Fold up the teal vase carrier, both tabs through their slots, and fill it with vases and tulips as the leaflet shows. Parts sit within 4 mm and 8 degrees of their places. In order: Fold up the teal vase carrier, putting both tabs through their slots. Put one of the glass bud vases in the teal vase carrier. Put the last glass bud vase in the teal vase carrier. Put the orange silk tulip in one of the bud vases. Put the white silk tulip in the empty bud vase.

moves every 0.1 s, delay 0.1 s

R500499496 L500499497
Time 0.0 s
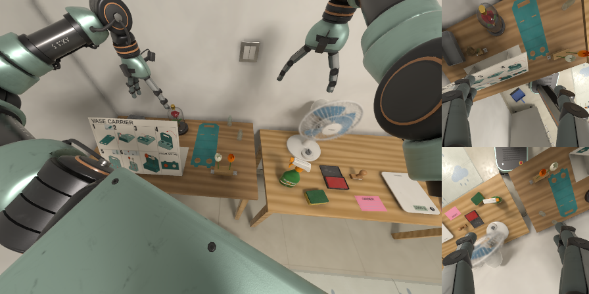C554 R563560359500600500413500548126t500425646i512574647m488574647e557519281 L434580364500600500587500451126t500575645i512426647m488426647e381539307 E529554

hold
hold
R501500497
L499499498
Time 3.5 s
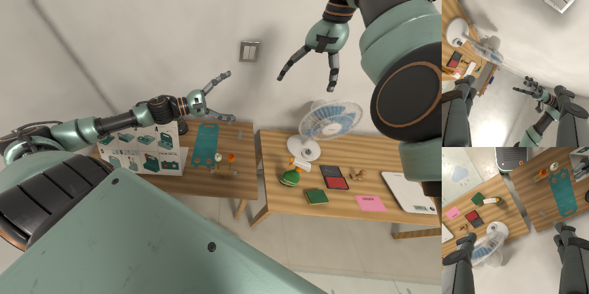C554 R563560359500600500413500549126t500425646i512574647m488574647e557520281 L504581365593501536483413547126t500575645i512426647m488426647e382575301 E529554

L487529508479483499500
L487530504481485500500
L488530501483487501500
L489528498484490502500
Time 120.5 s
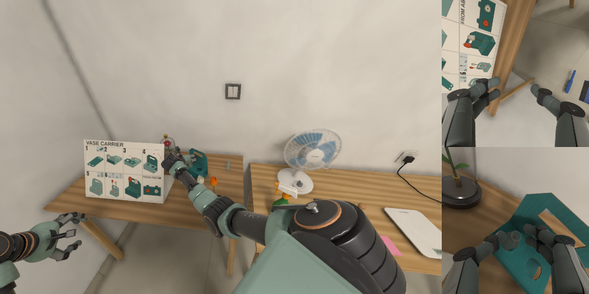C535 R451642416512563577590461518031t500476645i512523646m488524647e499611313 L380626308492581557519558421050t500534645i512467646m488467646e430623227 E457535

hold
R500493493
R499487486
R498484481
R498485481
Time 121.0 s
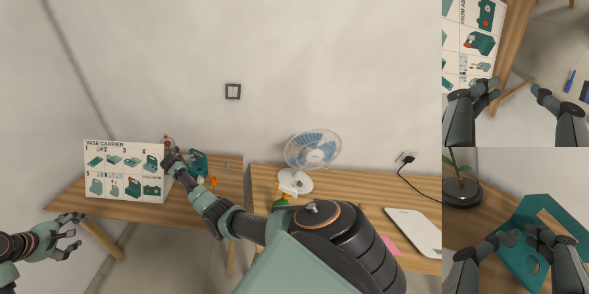C535 R451639414512563577590461518031t500475645i512524646m488524647e499612311 L380626308492582557519558421050t500534645i512467646m488467646e430623227 E457535

R499490488
hold
hold
hold
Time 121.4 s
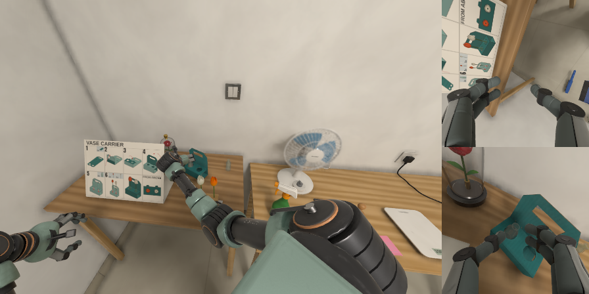C535 R450635409512563577590461518031t500475645i512524646m488524647e498614308 L380626308492581557519558421050t500534645i512467646m488467646e430623228 E457535

hold
hold
R500497499 L501497499
R500493499e499493501 L501493499e499494501
R501487499e500487501 L500487499e499487500
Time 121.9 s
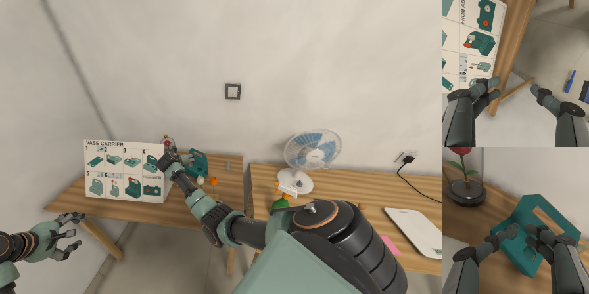C535 R450635409512563577590461518031t500475645i512524646m488524647e498614308 L380625308492582557519558421050t500534645i512467646m488467646e430623228 E457535

R501481499e500481501 L500481499e499481500
R501477498e499479501 L501477499e498479501
R501473499e499477501 L501473499e498477503
R501474499e499478502 L501475499e498477502
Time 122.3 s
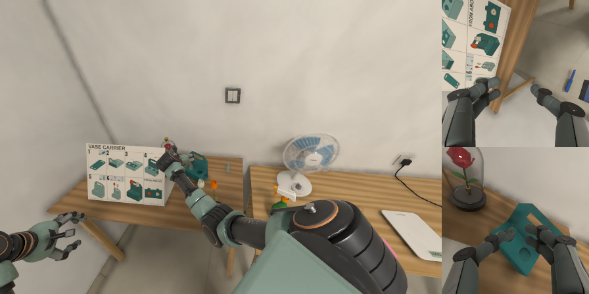C535 R450634409512563577590461518031t500475645i512524646m488524647e498613308 L380624308492581557519558421050t500534645i512467646m488467646e430622228 E457535

R501477499e499478501 L501478499e499479501
R500479499e499478501 L501479499e499479500
R500480499e499478501 L500480499e499479500
R501479499e500479501 L500480499e499479500
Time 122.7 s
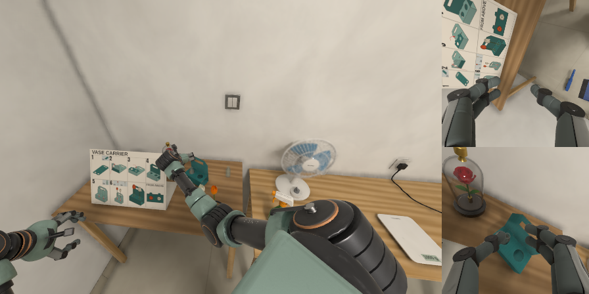C535 R450633409512563577590461518031t500475645i512524646m488524647e498614308 L380623308492581557519558421050t500534645i512467646m488467646e430623228 E457535

R501478499e500479501 L501479499e499479500
R501479499e499479501 L501479499e499479501
R501480499e499479501 L501480499e499480501
R500480499e499479501 L501480499e499479500
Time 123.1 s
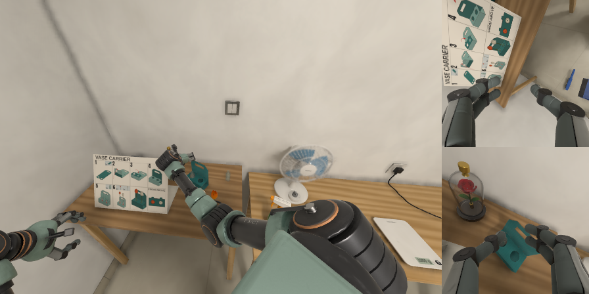C535 R450634409512563577590461518031t500475645i512524646m488524647e498614308 L380624308492581557519558421050t500534645i512467646m488467646e430623228 E457535

R500479499e499479501 L501480499e499479500
R501478499e499479501 L501479499e499479500
R501479499e500479501 L500479499e499479500
R501481499e500479501 L500481499e499479500
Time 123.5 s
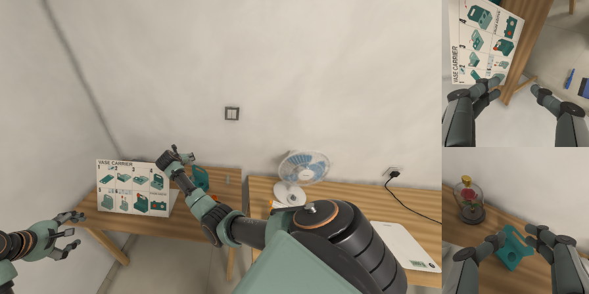C535 R450634409512563577590461518031t500475645i512524646m488524647e498613308 L380624308492581557519558421050t500534645i512467646m488467646e430622228 E457535

R501485499e500480501 L501485499e501481498
R501491499e500486501 L501491499e501488499
hold
hold
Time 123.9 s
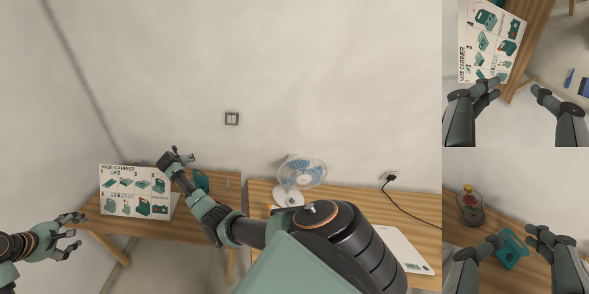C535 R450636409512563577590461518031t500475645i512524646m488524647e498614308 L380626308492581557519558421050t500534645i512467646m488467646e431623227 E457535

hold
hold
hold
R518509498500498501500
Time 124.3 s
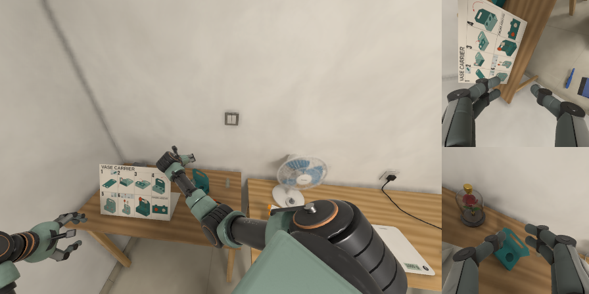C535 R450635409512563577590461518031t500475645i512524646m488524647e498614308 L380626308492582557519558421050t500534645i512467646m488467646e431623227 E457535

R536521498500496501500
R544525498500495501500
R544523497500494501500
R543524496500494501500
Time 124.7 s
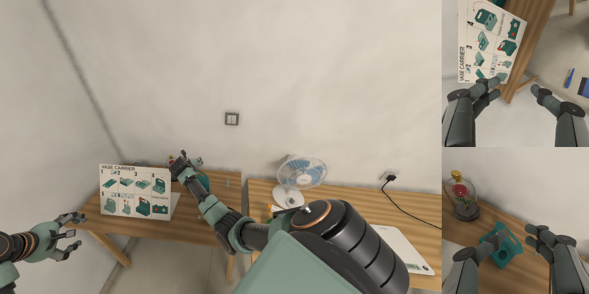C535 R462643408507563577590462523031t500475645i512524646m488524647e511622305 L380626308492581557519558421050t500534645i512467646m488467646e431623227 E457535

R542523495500494501500
R543523495500495500500
R544523494500496500500
R543522494
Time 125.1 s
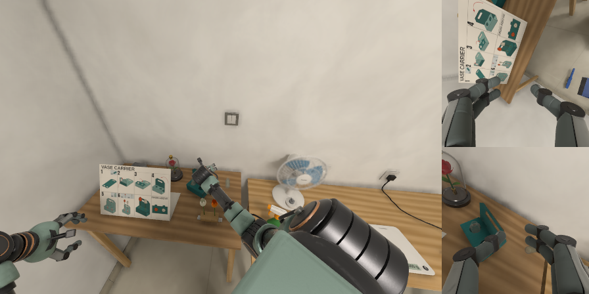C535 R480654407500563577588463531031t500475645i512524646m488524647e533629303 L380625308492581557519558421050t500534645i512467646m488467646e430623227 E457535

R542523495501499500500
R541524496501499499500
R537523498
R530521503500500499500
